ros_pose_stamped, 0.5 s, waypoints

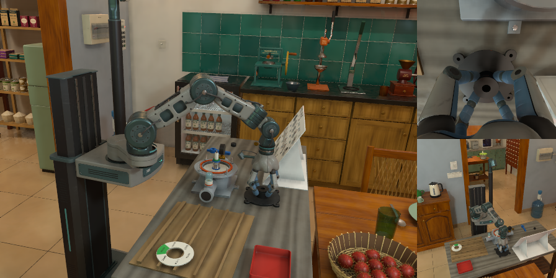R 623 102 37, 0 0 -100, 63 77 0, 44, tips 0 -32 156, 32 0 157, 0 31 157, -31 0 157. Base. Camera 816 -1187 705, -30 89 -34, 94 33 3
pose: {position: {x: 0.6225, y: 0.1017, z: 0.0370}, orientation: {x: 0.337, y: 0.942, z: 0.000, w: 0.001}}
gripper: {position: 0.0439}
thumb: {thumb_x: 0.0000, thumb_y: -0.0323, thumb_z: 0.1565}
index: {index_x: 0.0319, index_y: 0.0000, index_z: 0.1568}
middle: {middle_x: 0.0000, middle_y: 0.0306, middle_z: 0.1567}
ring: {ring_x: -0.0310, ring_y: 0.0000, ring_z: 0.1568}
base: {forward: 0.0000, left: 0.0000, turn_left: 0.000}

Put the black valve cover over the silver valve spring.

pose: {position: {x: 0.6225, y: 0.1017, z: 0.0710}, orientation: {x: 0.338, y: 0.941, z: -0.001, w: 0.001}}
gripper: {position: 0.0294}
thumb: {thumb_x: 0.0000, thumb_y: -0.0082, thumb_z: 0.1459}
index: {index_x: -0.0032, index_y: 0.0000, index_z: 0.1379}
middle: {middle_x: 0.0000, middle_y: -0.0036, middle_z: 0.1379}
ring: {ring_x: 0.0051, ring_y: 0.0000, ring_z: 0.1371}
